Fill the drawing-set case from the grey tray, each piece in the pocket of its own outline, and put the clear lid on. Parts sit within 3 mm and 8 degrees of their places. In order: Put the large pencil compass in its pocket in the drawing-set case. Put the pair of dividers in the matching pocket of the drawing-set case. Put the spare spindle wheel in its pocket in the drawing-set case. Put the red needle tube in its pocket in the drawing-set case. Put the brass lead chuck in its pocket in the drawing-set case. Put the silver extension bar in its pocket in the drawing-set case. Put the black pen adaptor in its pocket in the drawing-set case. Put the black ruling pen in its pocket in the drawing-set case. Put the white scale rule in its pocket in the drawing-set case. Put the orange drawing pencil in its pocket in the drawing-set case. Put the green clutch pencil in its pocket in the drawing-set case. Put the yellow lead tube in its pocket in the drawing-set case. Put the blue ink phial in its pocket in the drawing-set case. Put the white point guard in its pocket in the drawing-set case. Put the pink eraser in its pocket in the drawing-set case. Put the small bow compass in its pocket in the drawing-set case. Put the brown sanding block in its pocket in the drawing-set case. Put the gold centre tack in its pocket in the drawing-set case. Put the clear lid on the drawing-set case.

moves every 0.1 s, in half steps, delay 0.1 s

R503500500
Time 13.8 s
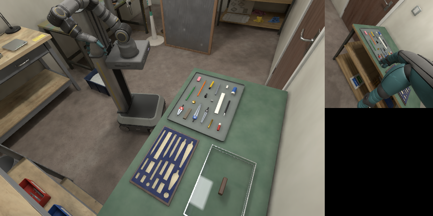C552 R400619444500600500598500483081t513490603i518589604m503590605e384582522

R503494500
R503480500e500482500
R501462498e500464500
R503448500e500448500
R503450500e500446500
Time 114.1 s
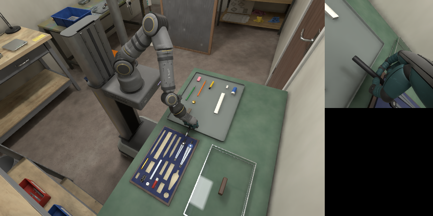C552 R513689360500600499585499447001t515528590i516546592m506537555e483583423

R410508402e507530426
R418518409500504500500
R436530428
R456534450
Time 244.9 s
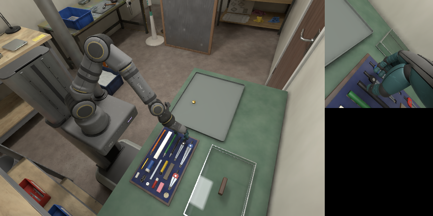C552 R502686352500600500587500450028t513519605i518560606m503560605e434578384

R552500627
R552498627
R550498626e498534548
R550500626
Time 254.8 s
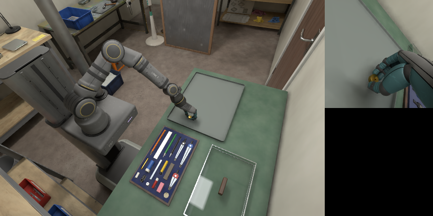C552 R517696383500600500586500449014t513525604i518553605m503551605e437595403

R479454441
R469454414t500505499
R461464390
R455478382i500496499m500498499
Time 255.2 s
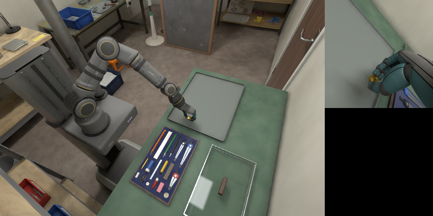C552 R514688375500600500586500449014t512525604i517553605m503551605e435587398

R454490375t501506498
R454496375
R454498375
R454500375i500495499
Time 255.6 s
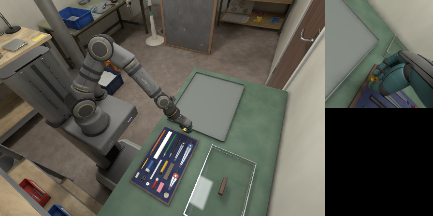C552 R507685355500600500586500450014t513525604i518553605m503551605e435580387

R454500375
R454500375
R454498375
R454498375t500505499i500496499e494490404
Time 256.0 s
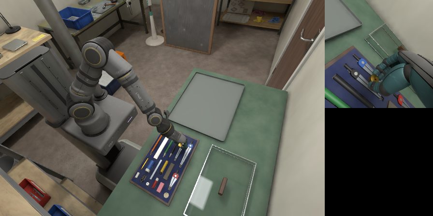C552 R499685334500600500586500450014t513525604i518552605m503551605e436576372

R454498375t500504500i500497499e490494405
R454500375t500505499i499496499e486498408
R454500375i499497499e484502409
R452502374t501505499m500499500e484508414
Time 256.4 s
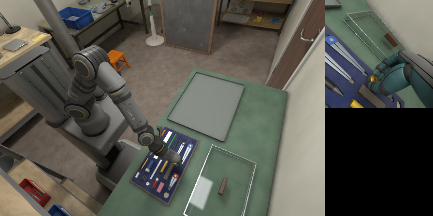C552 R491685313500600500586500450014t512525604i518552605m503551605e435575356

R454510379e491518420
R458520387500498500500i500496499e500528428
R468530412t500506499e511534445
R477534439t500507498i500495498m501498499
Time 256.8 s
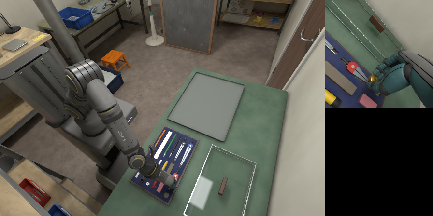C552 R483687292500600500586500450014t513525604i517553605m503551605e433577342

R488526468500500500500
Rt501505499i500495499
Ri500496499m500498500
hold
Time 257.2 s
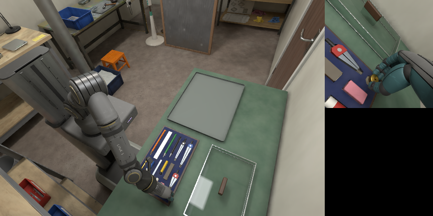C552 R481692285500600500587500450014t512525604i518552605m504551605e435582336

hold
Ri499497499
hold
hold
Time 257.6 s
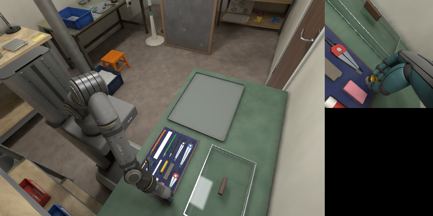C552 R481692285500600500587500450014t512525604i518552605m504551606e435582336

R499500502
hold
hold
hold
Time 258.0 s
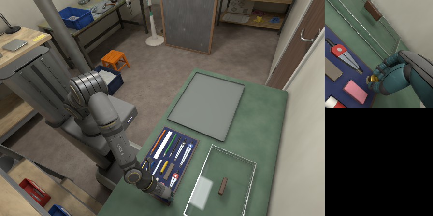C552 R481692285500600500587500450014t513525604i517552605m503551606e435582337

Ri500496499
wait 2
R501502498t500506498
R501504496m500498499
R501506496
R501506498i500495499
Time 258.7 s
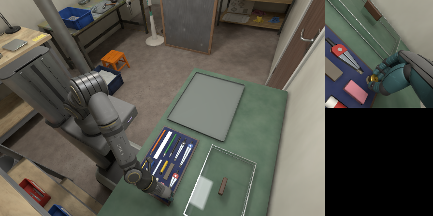C552 R481692285500600500587500450014t512525604i518552605m503551606e436582336

R500506500t501506499
Rt501505499i500496499
Rt500502500i500499500m500499500
Rt500499500i500501500m500501500
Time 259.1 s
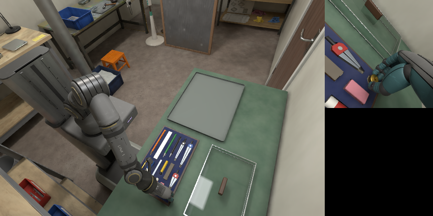C552 R481693285500600500587500450014t512525604i518552605m503550605e436583336

Ri500502500m500502500
Rt500498500i500502500m500502500
Rt500498500i500503500m500503500
Rt500496500i500505500m500507500
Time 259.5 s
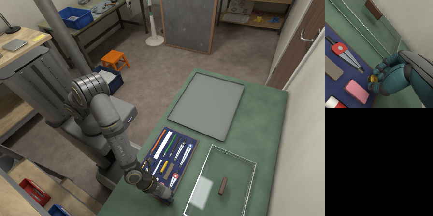C552 R481693285500600500587500450017t512523604i518554606m503552606e436583336

Rt500497500
hold
hold
hold
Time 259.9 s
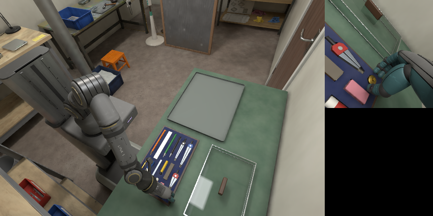C552 R481693285500600500587500450027t512520604i518559606m503559606e436583336

hold
R500490500
R503480499
R508466501498494499500
R516460502494486500500t501498500i500502500m500502500
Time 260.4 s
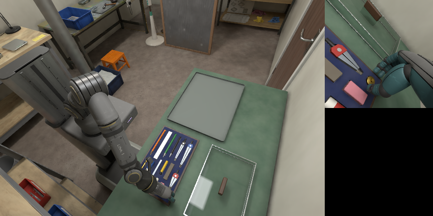C552 R481691285500600500587500450027t512520604i518559606m503559606e435582336

R537454505488472498500t501492500i500508500m500507500
R555454507482458496500t500487500i500513500m500513500
R571458509477448494500t500484500i499516500m500516500
R575466510475442493500t500482500i499517500m500517500
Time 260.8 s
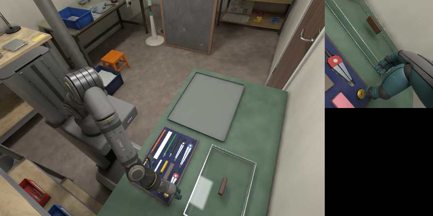C552 R487684285502600493594496466046t513510605i518569606m503569606e433579338

R579478511475440493500t500482499i500514500m500517500
R579490509476440491500i500511498m500513499
R579498509476440491500
R578500509474438491500t500498499
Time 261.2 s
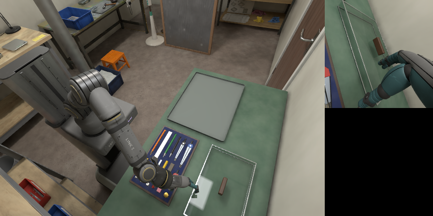C552 R501680287511597480599489502081t513491604i518586605m503588605e436581338

R578500509473438492500
R578500509473438492500
R578502509473440492500
R578502509473440492500
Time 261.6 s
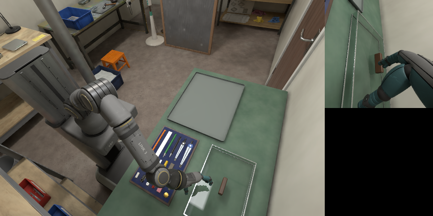C552 R515680288524593471591489539081t512490603i517586605m503590605e441588335

R578500507476440491500
R578500507476440491500
R575500506476442491500
R568500505475446493500
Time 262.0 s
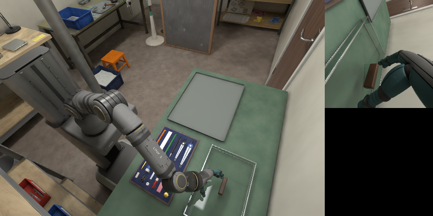C552 R529680289539587469571493570081t512490603i517586605m503590605e446598332

R554500504481458493500
R537500503487470495500
R519500500
hold
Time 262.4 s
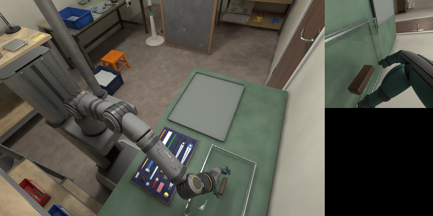C552 R538680290549582471552500586081t512490603i517586605m503590605e450610329

hold
hold
hold
hold
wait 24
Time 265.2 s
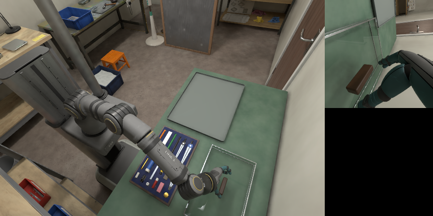C552 R539680290549582471551500586081t512490603i518587605m503590605e450612329

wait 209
R498508499
R498516499
R498528499
R498532499
R500530500
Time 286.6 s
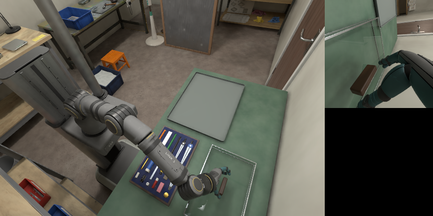C552 R539684290549582471551500586081t512490603i518587605m503590605e451613329

R501524498
hold
R498506499
hold
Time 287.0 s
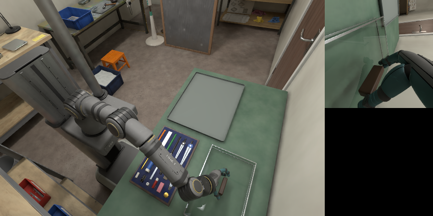C552 R539687290549582471551500586081t512490603i518587605m503590605e451617328

Rt500508501i500497500m500497500
Rt500510501i500495500m500494500
Rt500509501i500496500
Rt500508500i500503499m500494500
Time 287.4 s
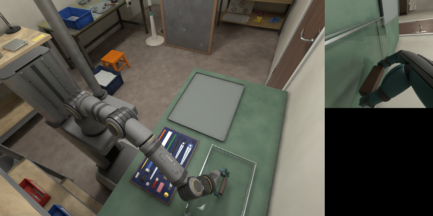C552 R539688290550582471551500586074t513498604i517582606m503586605e451616328

Rt500502500i500506498m500494500
Rm500494500
Rm500494501
Rt500506501i500502500m500499501
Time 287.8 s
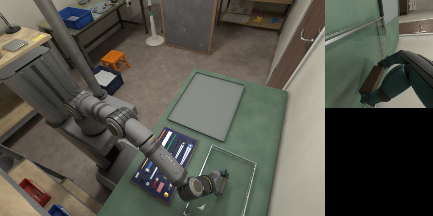C552 R539688290550582471551500586069t513500604i517584606m503580605e451616328

Rt500512500i500499500m500498500
Rt501517500i500495501m500497499
Rm500495499
Ri500494501m500491500
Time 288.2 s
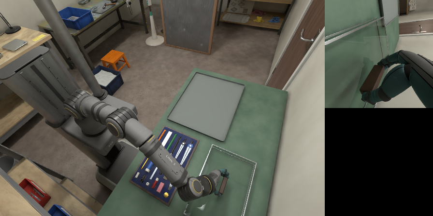C552 R539688290549582471551500586066t513504604i517583606m503582605e451616328

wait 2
R500494500
R500488500
R500478500
R498466499
R490456505t498514500
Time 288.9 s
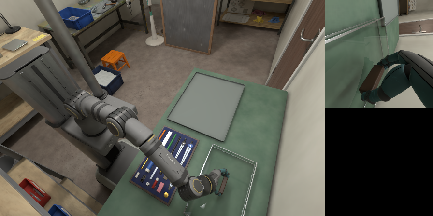C552 R539687290549582471551500586065t514503604i518582606m503581605e451616328

R474450512
R449450529
R425454543
R406468555
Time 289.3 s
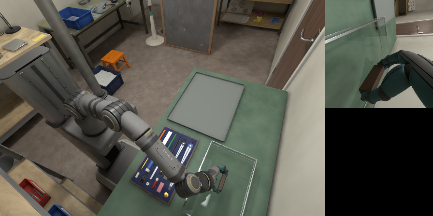C552 R535679292550582471551500586065t514503605i518582606m503581605e449606330

R395482562
R390494563
R390498564
R390498563
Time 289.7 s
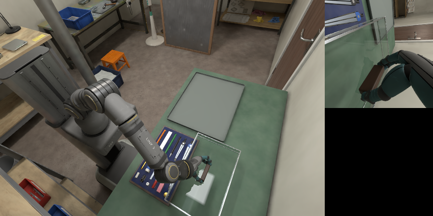C552 R519675302550581470551500586065t514503605i518582606m503581605e441588336

R390498563
R390498563
R392500563
R395500560t497514499m501492500
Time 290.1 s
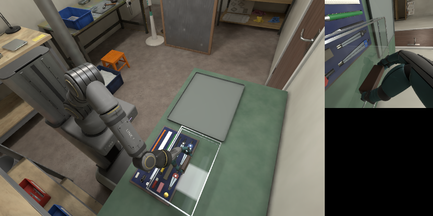C552 R500675312550581470551500586065t514503605i518582606m503581605e432577341

R403500557
R423500542
R447504530
R472516513
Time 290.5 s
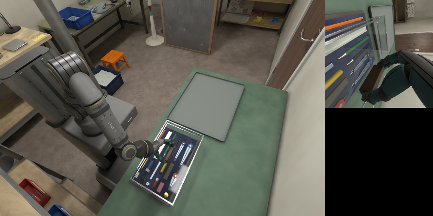C552 R484675322550582470551500586065t512503604i518582606m504581605e422570346

R488530504
R497536501
R500532500
R500520500500498500500
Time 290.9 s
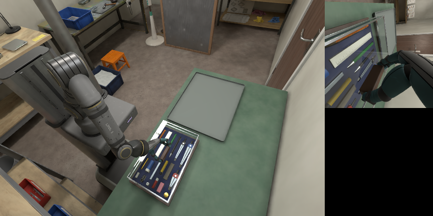C552 R480680324550582471551500586065t512503604i518582606m504581605e424571344

Rt500514500
hold
hold
hold
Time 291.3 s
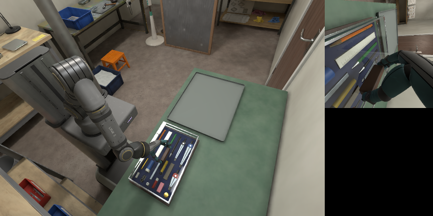C552 R480683324550582471550500587066t513503604i518582606m504581605e426573343

hold
hold
R499498497499502497500
R495500496498502495500
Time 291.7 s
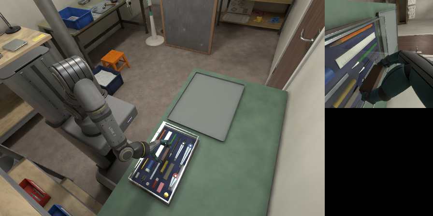C552 R480682324550582471550500587066t513503605i518582606m504581605e426573343

R496502494496504494500
R495504496
R499504497
R500506500
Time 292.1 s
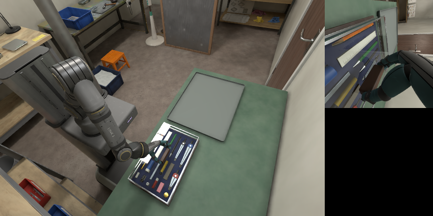C552 R480683323551580469552500586066t513503605i518582606m504581605e426573342

R500508500
R500508500
R498508499
R500506500
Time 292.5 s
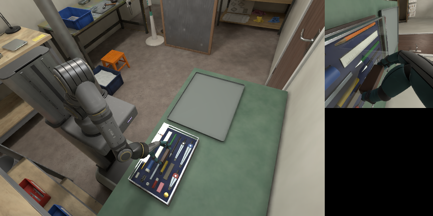C552 R480685324551580469552500586066t513503605i518582606m504581605e427574341

R498506499
R500504500
R500504500
R500498500
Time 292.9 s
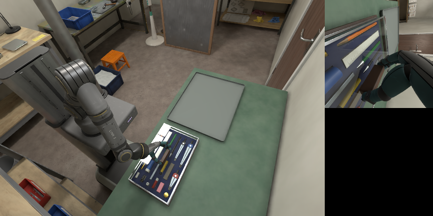C552 R480686324552580469552500586065t512503605i518582606m504581605e428575341

hold
hold
Rt501514500m499492500
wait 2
R501498498
R501500498t501510500i500497501m500494500
Rt500503500i500499500m500498500
Rt500499500i500501500m500501500
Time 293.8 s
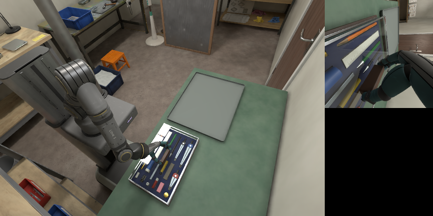C552 R480685324551580469552500586066t513503605i518582606m503581605e428574341

Rt500499500m500501500
Rt500498500i500501500m500502500
Rt500498500i500502500m500502500
Rt500493500i500503499m500505500
Rt500489499i500504499m500506500
Ri500505499
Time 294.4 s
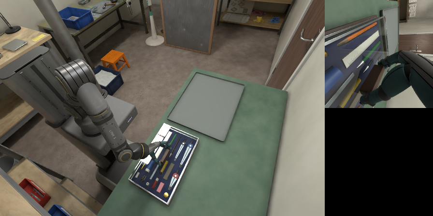C552 R480686324551580469552500586077t513496605i518585606m503586605e428575341

hold
hold
Ri500501500
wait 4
R500498500
R500488500
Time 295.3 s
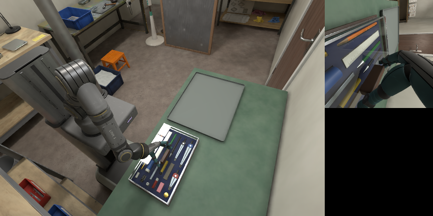C552 R480686324551580469552500586081t513489603i518589604m503590605e428575341

R500474500
R501452498
R501434498
R501422498
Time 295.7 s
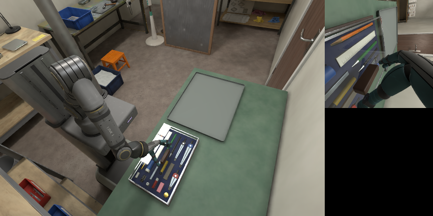C552 R480681324551580468552500586081t513489603i518589604m503590605e425572343

R498420499
R499432497
R501450498
R501472498
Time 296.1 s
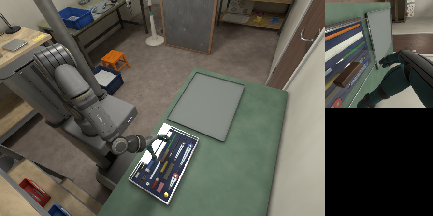C552 R480668324551580468552500586081t513489603i518589604m503590605e415566349

hold
hold
hold
hold
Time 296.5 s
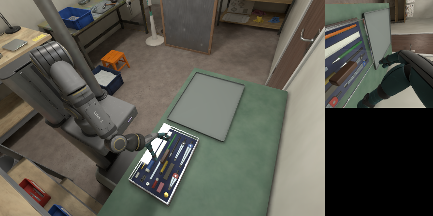C552 R480665324551580469552500586081t513489603i518589604m503590605e412565351

hold
hold
hold
hold
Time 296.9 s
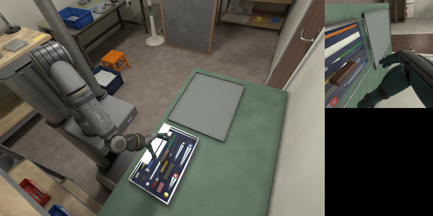C552 R480665323551580469552500586081t513489603i518589604m503590605e412565351

hold
hold
hold
hold
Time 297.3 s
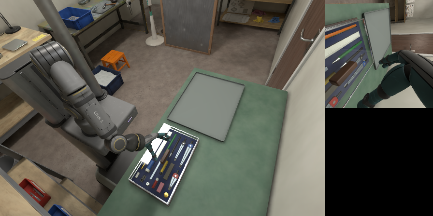C552 R480665323551580469552500586081t513489603i518589604m503590605e412565351

done
